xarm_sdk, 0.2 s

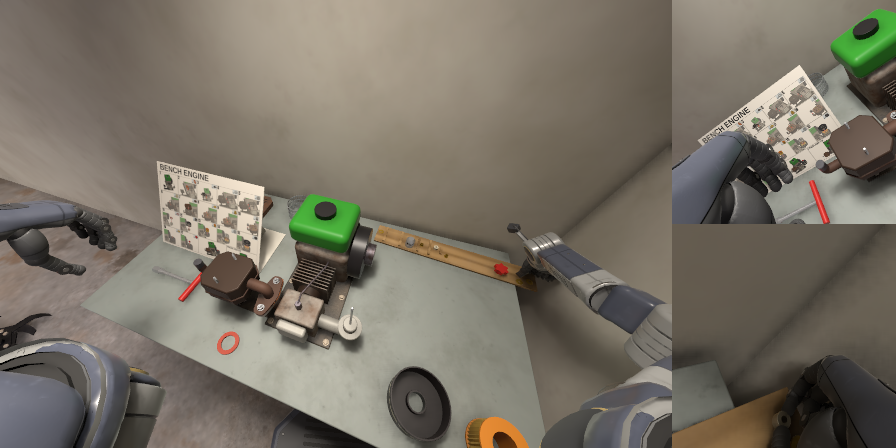R 549 -597 8, 0 0 -100, 34 -94 0, 3, tips 18 33 106, 18 59 108, 7 43 67, -10 40 59, -21 40 54. L 297 436 362, 0 -1 -100, -99 17 0, 35, tips 15 -22 124, 21 -72 126, 4 -72 125, -13 -73 121, -28 -74 110. Base. Head 5 47. Camera 112 6 676, 68 5 -73, 8 -100 0
right.set_servo_cartesian([549.3, -596.9, 7.8, -180.0, 0.0, 20.0])
right.set_gripper_position(25)
right.move_thumb(17.7, 33.1, 106.2)
right.move_index(18.2, 58.5, 108.0)
right.move_middle(6.7, 43.3, 66.9)
right.move_ring(-9.5, 40.1, 59.0)
right.move_little(-21.3, 40.2, 54.0)
left.set_servo_cartesian([296.7, 435.7, 362.3, 180.0, -0.3, -99.7])
left.set_gripper_position(312)
left.move_thumb(14.7, -21.8, 124.1)
left.move_index(21.1, -72.2, 125.6)
left.move_middle(4.3, -71.9, 125.2)
left.move_ring(-12.7, -72.9, 121.4)
left.move_little(-27.9, -74.4, 109.7)
base.move(0.0, 0.0, 0.0)
head.move(4.6, 47.0)

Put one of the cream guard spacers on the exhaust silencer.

right.set_servo_cartesian([549.0, -593.3, 31.0, -180.0, 0.0, 21.0])
right.set_gripper_position(5)
right.move_thumb(17.9, 35.5, 104.6)
right.move_index(18.6, 53.7, 105.8)
right.move_middle(6.7, 43.3, 64.9)
right.move_ring(-9.5, 41.0, 57.9)
right.move_little(-21.2, 40.5, 52.6)
left.set_servo_cartesian([296.5, 435.7, 362.4, 180.0, -0.3, -99.7])
left.move_thumb(15.0, -21.4, 124.9)
left.move_index(21.0, -72.1, 125.7)
left.move_middle(4.3, -71.5, 125.4)
left.move_ring(-12.7, -73.0, 121.3)
left.move_little(-28.5, -73.7, 109.5)
base.move(0.0, 0.1, 0.0)
